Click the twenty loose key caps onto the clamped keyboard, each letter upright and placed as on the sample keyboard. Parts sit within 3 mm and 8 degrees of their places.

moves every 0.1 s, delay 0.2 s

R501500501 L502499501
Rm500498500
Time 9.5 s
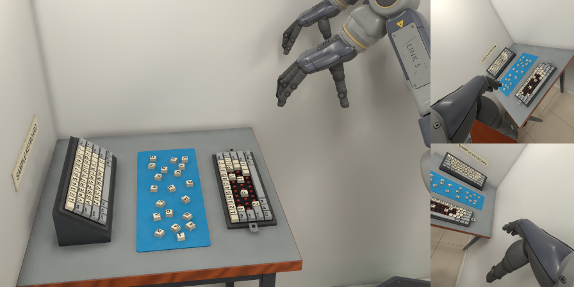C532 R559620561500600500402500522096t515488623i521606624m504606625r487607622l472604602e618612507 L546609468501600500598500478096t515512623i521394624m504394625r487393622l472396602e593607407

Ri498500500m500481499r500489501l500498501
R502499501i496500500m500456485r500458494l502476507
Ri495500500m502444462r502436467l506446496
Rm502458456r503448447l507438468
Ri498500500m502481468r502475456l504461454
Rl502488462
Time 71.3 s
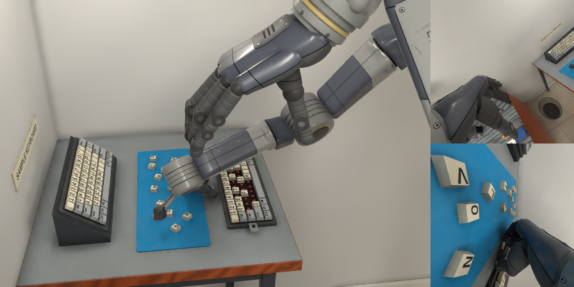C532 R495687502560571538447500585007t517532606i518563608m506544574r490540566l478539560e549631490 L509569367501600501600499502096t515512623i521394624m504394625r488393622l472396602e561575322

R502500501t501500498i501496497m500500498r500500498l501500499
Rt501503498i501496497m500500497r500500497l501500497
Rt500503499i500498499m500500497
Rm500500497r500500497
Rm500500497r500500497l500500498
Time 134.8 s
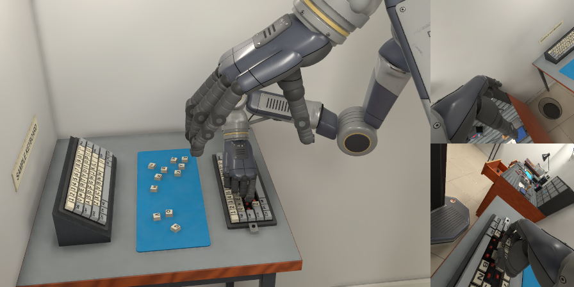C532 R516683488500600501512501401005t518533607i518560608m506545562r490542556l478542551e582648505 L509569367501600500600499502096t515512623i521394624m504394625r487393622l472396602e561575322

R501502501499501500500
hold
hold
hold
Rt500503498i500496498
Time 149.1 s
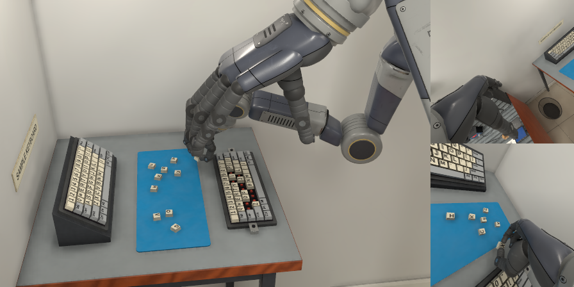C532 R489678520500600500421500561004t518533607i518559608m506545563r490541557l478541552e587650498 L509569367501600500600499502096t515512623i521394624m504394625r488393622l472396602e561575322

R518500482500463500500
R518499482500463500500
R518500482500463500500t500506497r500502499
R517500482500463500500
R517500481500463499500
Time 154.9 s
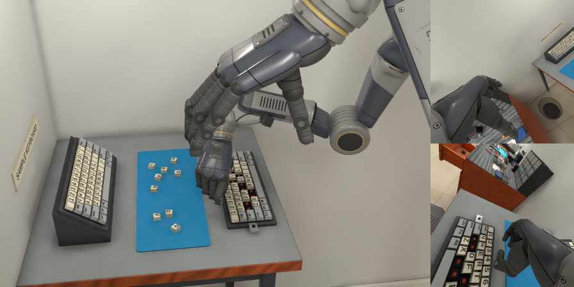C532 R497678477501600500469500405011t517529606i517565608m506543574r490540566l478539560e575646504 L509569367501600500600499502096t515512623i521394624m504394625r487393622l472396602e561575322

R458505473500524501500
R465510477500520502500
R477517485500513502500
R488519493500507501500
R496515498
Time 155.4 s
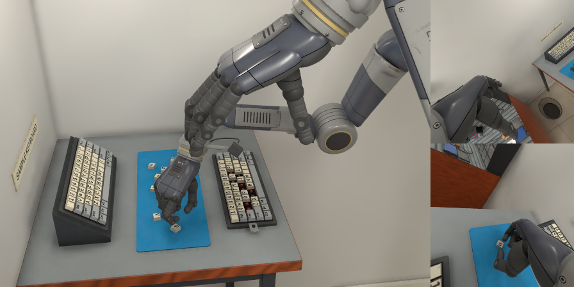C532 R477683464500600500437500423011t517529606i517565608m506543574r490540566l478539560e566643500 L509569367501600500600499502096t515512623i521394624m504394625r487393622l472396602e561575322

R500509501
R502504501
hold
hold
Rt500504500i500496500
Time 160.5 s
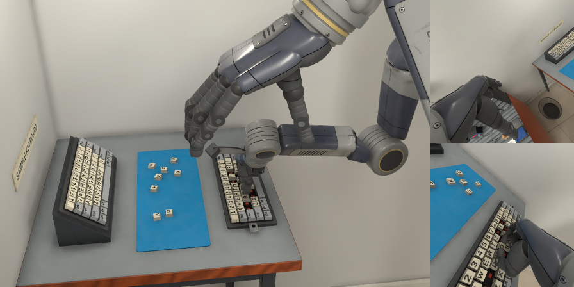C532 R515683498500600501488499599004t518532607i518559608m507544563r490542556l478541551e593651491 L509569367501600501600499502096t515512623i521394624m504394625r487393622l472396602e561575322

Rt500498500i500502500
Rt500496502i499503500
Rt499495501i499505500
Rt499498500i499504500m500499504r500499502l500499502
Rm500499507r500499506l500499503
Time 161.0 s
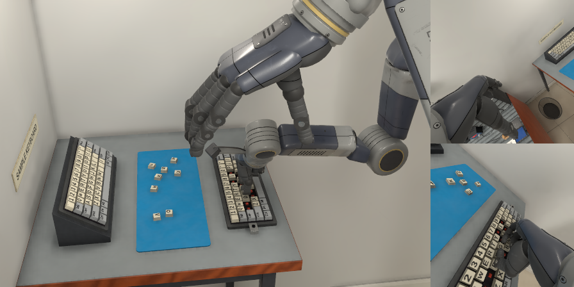C532 R516683498500600501488499599009t518529608i518562608m507544563r490542556l478541551e593651491 L509569367501600501600499502096t515512623i521394624m504394625r488393622l472396602e561575322

Rt500501499m500498507l501497504
R501498500499500500500m500500506l501499505
R501494499497500500500m500501505r500500502
R503494494495500500500r500500502l500501503
R505498487494500499500r500500502l500500502
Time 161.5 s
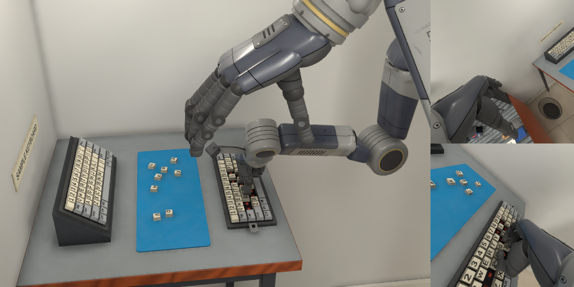C532 R516682497500600499488501599010t518529607i517565608m507543572r490541562l479539557e592651491 L509569367501600501600499502096t515512623i521394624m504394625r487393622l472396602e561575322

R505502487495500499500r500500502
R503505493r500500502
R502508499
R501508501
R501508500
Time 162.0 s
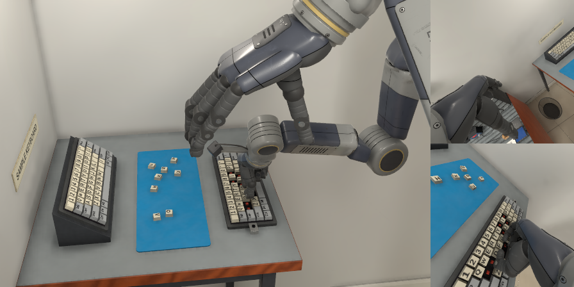C532 R517683492501600492488508599010t518529607i518564607m507544574r490541565l478539559e593651491 L509569367501600501600499502096t515512623i521394624m504394625r488393622l472396602e561575322

hold
R501501499500499499500i500502502
R501493499501499499500i499502503
R497487498503499500500
R491485496505499501500
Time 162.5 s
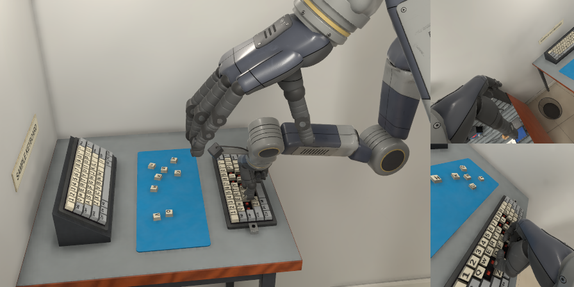C532 R517683492501600494488506599011t518529607i518565608m507544574r490541566l478539559e592651491 L509569367501600501600499502096t515512623i521394624m504394625r488393622l472396602e561575322

R479489492505499501500i500499499e472495502
R463493488503498500500
R452496485501497500500
R448498482499496500500
R449499482499496500500
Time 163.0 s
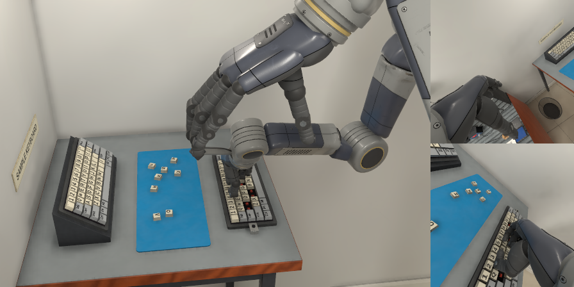C532 R502678487500600501484499599011t518529607i517565608m507544574r490541566l478539559e575647490 L509569367500600500600500502096t515512623i521394624m504394625r488393622l472396602e561575322

R449500482500496501500
R450502482500496501500
R450504483499496501500
R458510486499496501500
R473518491
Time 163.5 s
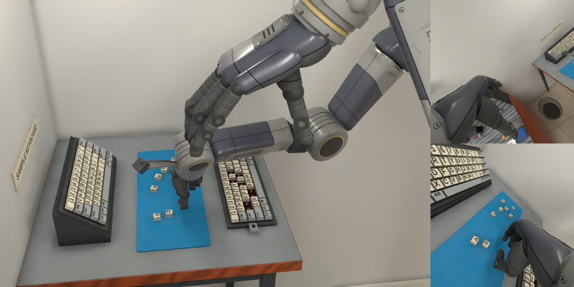C532 R473679476501600501477500597011t518529607i517565608m507544574r490541566l478539559e551633482 L509569367501600500600499502096t515512623i521394624m504394625r488393622l472396602e561575322

R487519496
R496515499
R501509501
hold
R502500501500499500500
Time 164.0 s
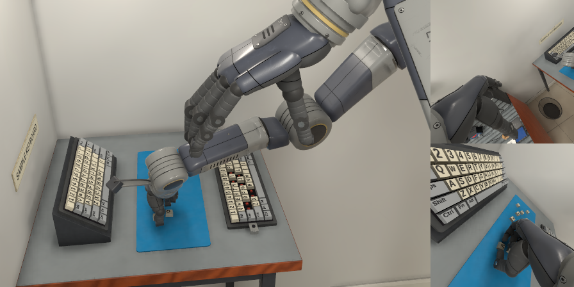C532 R465687473500600500475500597011t518529607i517565608m507544574r490541566l478539559e544625476 L509569367501600501600499502096t515512623i521394624m504394625r488393622l472396602e561575322

hold
hold
Rt500505500i501495500
hold
Ri501495500
Ri501495500
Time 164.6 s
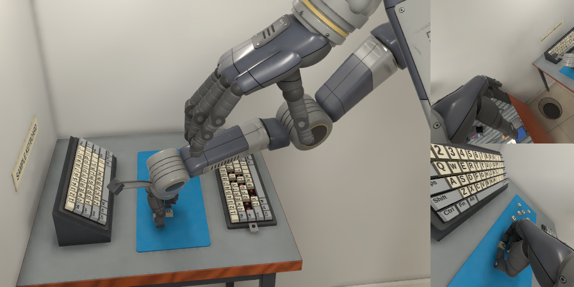C532 R465687473500600500474500597007t518531607i518563608m507544574r490541566l478539559e545625477 L509569367501600501600499502096t515512623i521394624m504394625r487393622l472396602e561575322

Rt500498499i500499499
Rt500500498i500497498m500500499r500500499l501500499
Rt500504497i500496497m500500497r500500497l501500497
Ri501496498
R501497501t501506498i501494498m500500497r500500497
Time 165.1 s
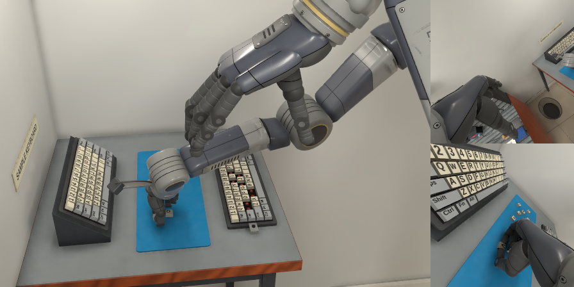C532 R465687473500600500474500597005t518532606i518559607m507544574r490541565l479539559e545625477 L509569367501600501600499502096t515512623i521394624m504394625r488393622l472396602e561575322

R501492501m500500497r500500497l501500498
R503488502500498500500i501493497m500500497l501501498
R506486503500493501500t500506497m500500497r500500497l500501498
R511488506500485500500
R516490508500476500500m500500497r500501497l500500498
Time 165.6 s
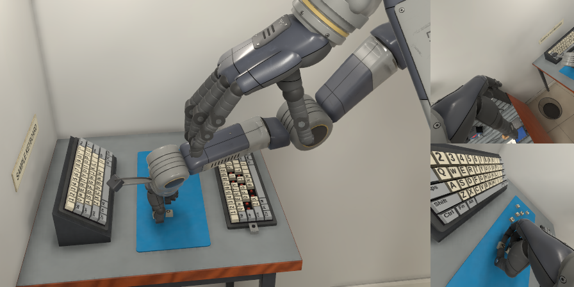C532 R465684473500600500472500596004t518532607i518559608m507544569r490541561l479540555e547628479 L509569367501600501600499502096t515512623i521394624m504394625r488393622l472396602e561575322

R521492509499470500500
R524493509499465500500m500500497r500501498l500501498
R524493509500463500500e544524525
R524495509500462500500e543519520
R524497509500462500500m500501498r500501499l500501499e543515513
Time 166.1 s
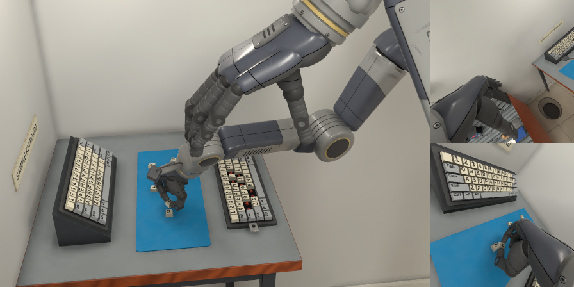C532 R475679477500600500427501569004t518532607i518559608m507544565r490541557l478541552e568644493 L509569367501600501600499502096t515512623i521394624m504394625r487393622l472396602e561575322

R525498510500462500500e540512507
R525498510500462500500
R524499510500463500500
R524499510500463500500
R524500510500462500500
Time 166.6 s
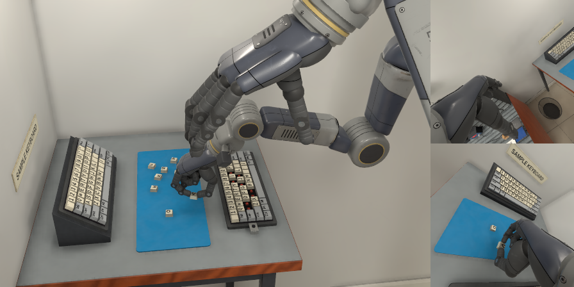C532 R488678482501600500400501504005t518532607i518559608m507545562r490542556l478542551e589650497 L509569367501600501600499502096t515512623i521394624m504394625r488393622l472396602e561575322

R524500510500461500500
R525500510500461500500
R525500510500462500500
R525502510500462500500
R524502510500462500500
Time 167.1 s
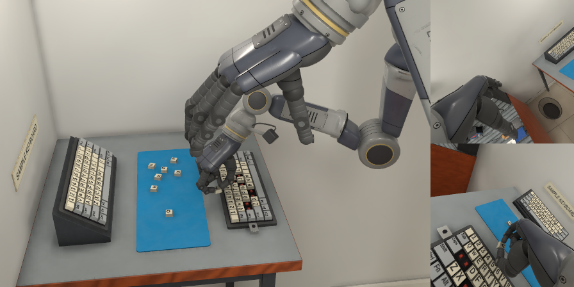C532 R501678488500600500421500438005t518532607i518559608m507545562r490542556l478542551e592651498 L509569367501600501600499502096t515512623i521394624m504394625r487393622l472396602e561575322

R524503510500462499500
R525504509500462499500
R525505509500462499500
R522506509500466499500
R516507507501476499500
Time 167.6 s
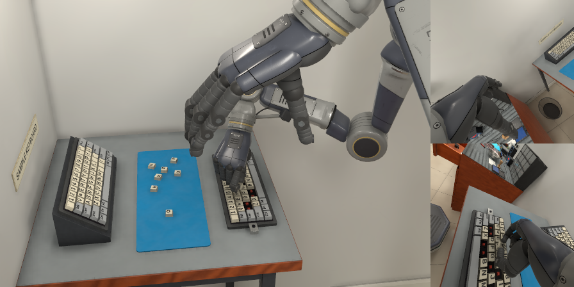C532 R514679493499600500481499402005t518532607i518559608m507545562r490542556l478542551e586649504 L509569367501600500600499502096t515512623i521394624m504394625r488393622l472396602e561575322

R510506504501486499500
R505504501500494499500
R502501500500498500500
hold
hold
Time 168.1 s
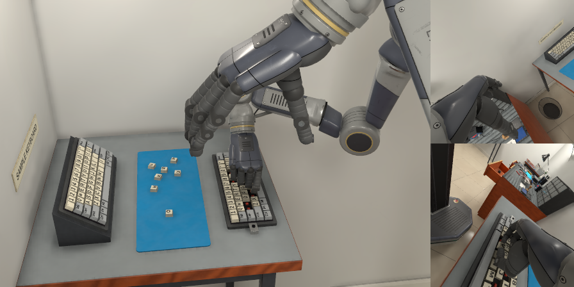C532 R520682495500600500513500401005t518532607i518559608m507545562r490542556l478542551e584648507 L509569367501600500600499502096t515512623i521394624m504394625r487393622l472396602e561575322

hold
R500501500500498500500
R500501500500496500500
R500502500500497500500
hold
R501501501
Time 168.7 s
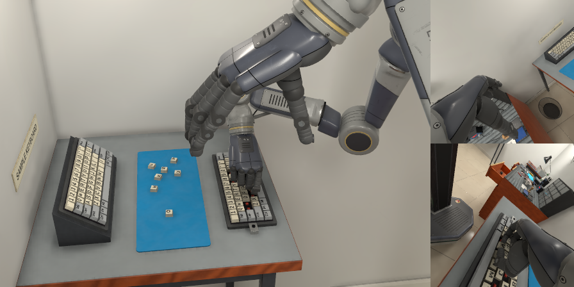C532 R520683495500600500517500401005t518532607i518559608m507545562r490542556l478542551e583648507 L509569367501600500600499502096t515512623i521394624m504394625r487393622l472396602e561575322

hold
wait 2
Rt500503498i501496498
Rt501500500i500499500
Rt500498500i500502500
Rt500496501i500503500
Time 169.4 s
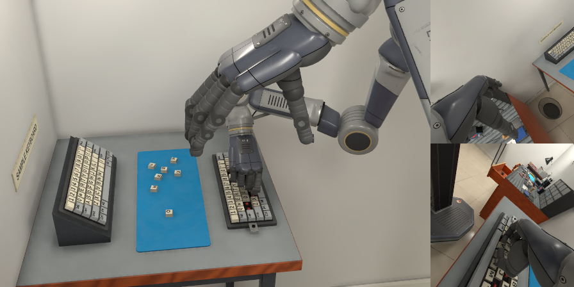C532 R520683495500600500517500401005t518532607i519559608m507545562r490542556l478542551e583648507 L509569367501600500600499502096t515512623i521394624m504394625r487393622l472396602e561575322

Rt499495501i499505500
Rt499498500i499504500m500499503r500499502l500499501
Rm500499506r500499504l501498505
Rl500499503
R500498501m500500506r500499507l501498504
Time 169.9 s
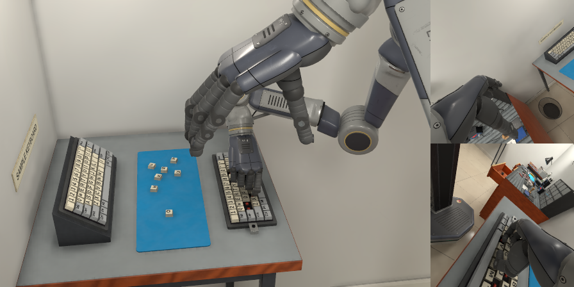C532 R520683495500600500517500401012t518528607i518564608m507544564r490542557l478541552e583648507 L509569367501600500600499502096t515512623i521394624m504394625r487393622l472396602e561575322

R500495502502500501500m500500506r500499505l501498503e499498505
R499494507504500501500r500499505l501498503
R497498514506500501500m499500503l500500502
R497502515505500501500
R498506508l500500501
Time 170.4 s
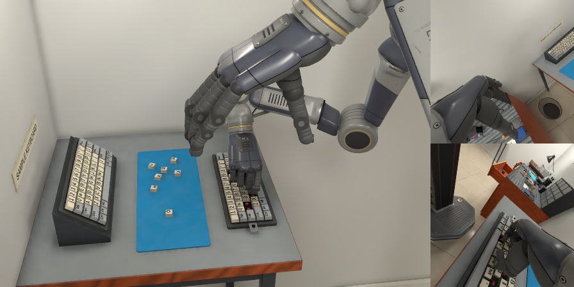C532 R519682498499600504517505402011t517528607i517565608m507544573r490540565l479538558e583647509 L509569367501600500600499502096t515512623i521394624m504394625r488393622l472396602e561575322

R500507502m500500501l500500501
R501508500l500500501
R501508501
R501507501
R501502502500500499500i499502503
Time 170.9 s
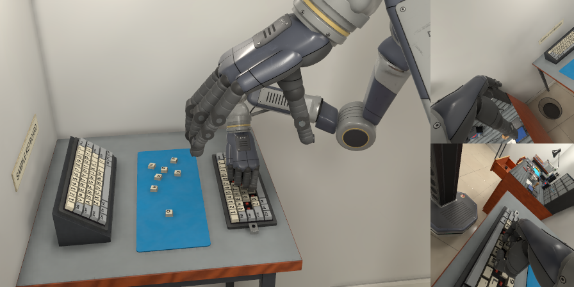C532 R518684500498600507517507402010t517528607i518564606m506544574r490540566l478539559e582646510 L509569367501600501600499502096t515512623i521394624m504394625r487393622l472396602e561575322

R501493502498500499500
R499488503496502500500i499503503
R495487503495506500500i500501500
R487490504496515500500i500499499
R477494506498525500500
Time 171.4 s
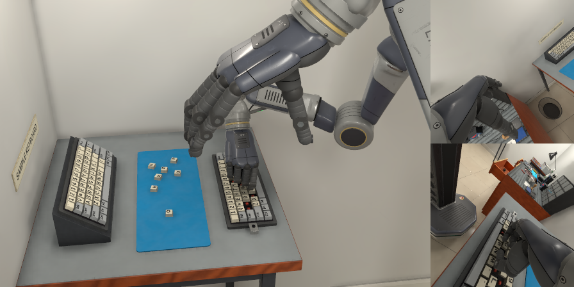C532 R517681501499600503514503401011t518529607i517566609m506544574r490540566l478539559e581646511 L509569367501600500600499502096t515512623i521394624m504394625r488393622l472396602e561575322

R470496507499531500500
R467496508500534500500
R467497508500535501500
R467498508500535501500
R467499507500535501500
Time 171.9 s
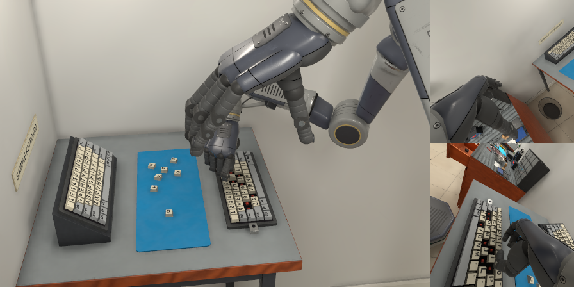C532 R502678504501600500463500407011t517528607i517565608m506544574r490540566l478539559e578645510 L509569367501600500600499502096t515512623i521394624m504394625r488393622l472396602e561575322

R467499508501535501500
R467500508501535500500
R467500508501535500500
R467501508501535501500
R467502508501535501500
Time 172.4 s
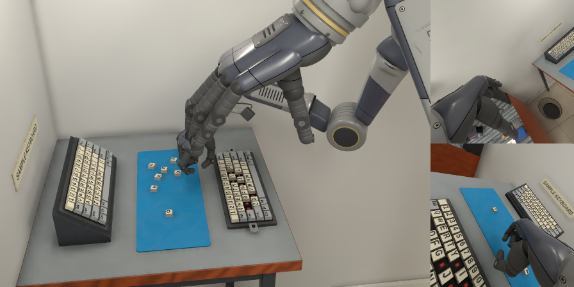C532 R483678508501600500414501449011t517528607i517565608m506544574r490540566l478539559e575645507 L509569367501600500600499502096t515512623i521394624m504394625r488393622l472396602e561575322

R467504507500535501500
R468508507501534501500
R473511506501528501500
R482514504501519501500
R492515503501511501500
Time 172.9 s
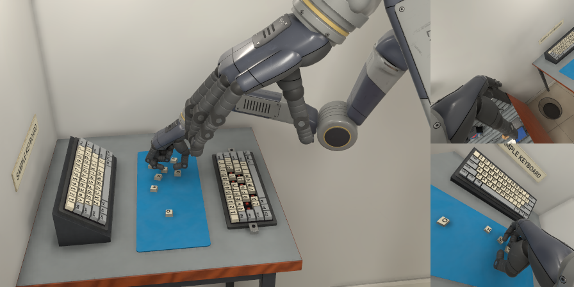C532 R465681512501600499401501511011t517528607i517565608m506544574r490540566l478539559e566642503 L509569367501600500600499502096t515512623i521394624m504394625r488393622l472396602e561575322

R498512502
R501508501
hold
hold
hold
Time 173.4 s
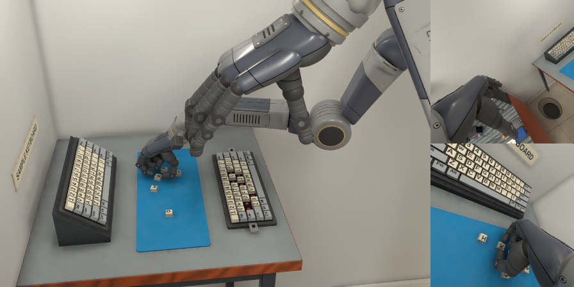C532 R461687513500600500403500525011t517528607i517565608m506544574r490540566l478539559e565641502 L509569367501600500600499502096t515512623i521394624m504394625r487393622l472396602e561575322

R502499499t500505500i501495500
R502499498500501500500
R502499498i501495500
Ri500495500
Rt500498499i500499499
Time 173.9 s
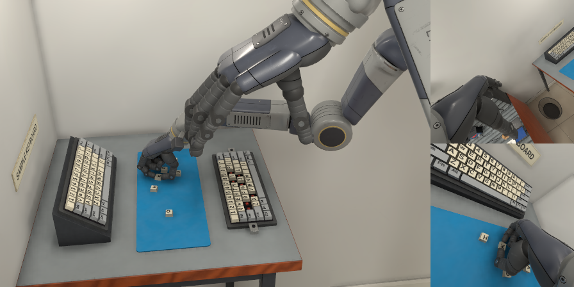C532 R462687512500600500403500525005t518533607i518561608m506544574r490540566l478539559e565642502 L509569367501600500600499502096t515512623i521394624m504394625r487393622l472396602e561575322

Rt500500498i500498498m500500499r500500499
Rt501503497i501496497m500500497r500500497l501501498
Rt501505498i501495498
R501494500m500500497r500500497l501501497
R502489500t500506498i501493498m500500497r500500497
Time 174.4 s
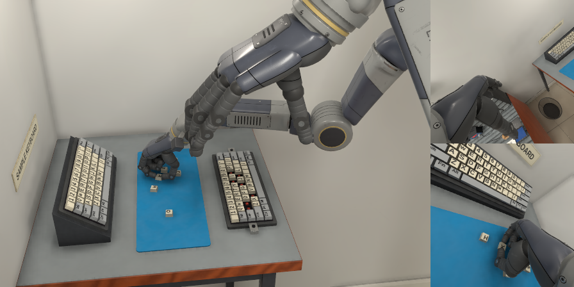C532 R462687512500600500403500525005t518532606i518560608m506544572r490540564l479540558e565642502 L509569367501600500600499502096t515512623i521394624m504394625r488393622l472396602e561575322

R507483501500504500500i501493497m500500497r500500497l500500498
R516480500500510500500m500500497r500500497l500500498
R531484499500520500500t500507497m500500497r500500497l500500498
R545490499500529499500
R552494499500533500500m500500497r500501497l500501498
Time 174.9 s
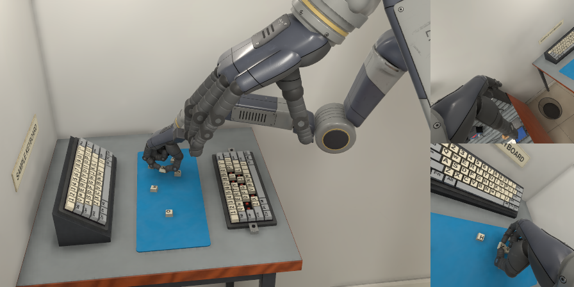C532 R469679512500600500409500541005t518532607i518559608m506544567r490540560l479540554e570644500 L509569367501600500600499502096t515512623i521394624m504394625r488393622l472396602e561575322

R553497499500534500500
R553500499500535499500m500500497l500501498
R553502500500535499500
R552504500500535499500m500501498r499501499l500501499
R549506499500532499500
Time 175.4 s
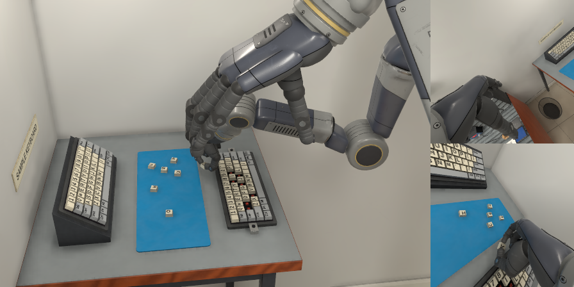C532 R497678512499600500451499587005t518532607i518559608m506544563r491541557l478541552e586650493 L509569367501600500600499502096t515512623i521394624m504394625r488393622l472396602e561575322

R537510499500524499500
R523512500500515499500r500502499
R511509500500507499500
hold
hold
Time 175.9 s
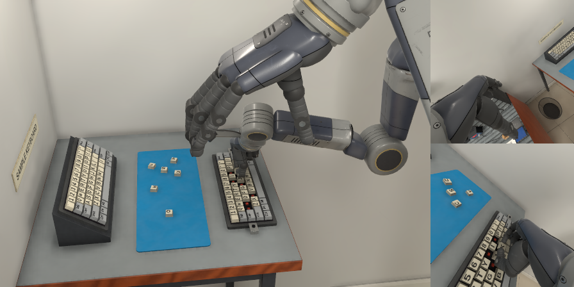C532 R513682512500600501487499599005t518532607i518559608m506545562r490543556l478542551e593651491 L509569367501600500600499502096t515512623i521394624m504394625r488393622l472396602e561575322

R501500501
hold
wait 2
R500500501500499500500
R500501501
R501502501499499500500
